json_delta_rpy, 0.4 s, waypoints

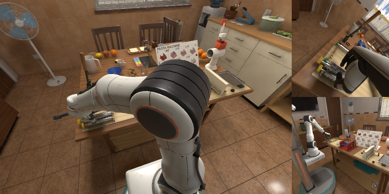R 525 305 60, 2 -2 -100, 100 2 2, 14, tips 24 41 154, 24 91 156, 9 62 105, -14 57 94, -30 55 85. Base. Head -18 46. Camera 18 133 675, 66 -21 -72, -30 -95 0

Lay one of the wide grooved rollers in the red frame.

{"arm": {"position": {"x": 0.3, "y": -1.0, "z": -3.1}, "rotation": {"roll": 0.4, "pitch": -0.2, "yaw": 0.0}, "thumb": {"thumb_x": 0.0, "thumb_y": 0.1, "thumb_z": 0.0}, "index": {"index_x": -0.1, "index_y": -0.2, "index_z": -0.1}, "middle": {"middle_x": -0.1, "middle_y": 0.2, "middle_z": 0.0}, "ring": {"ring_x": -0.1, "ring_y": -0.1, "ring_z": 0.0}, "little": {"little_x": 0.8, "little_y": 0.3, "little_z": -0.8}}, "base": {"forward": -0.1, "left": -0.1, "turn_left": 0.0}, "head": {"pan": 0.1, "tilt": 0.0}}
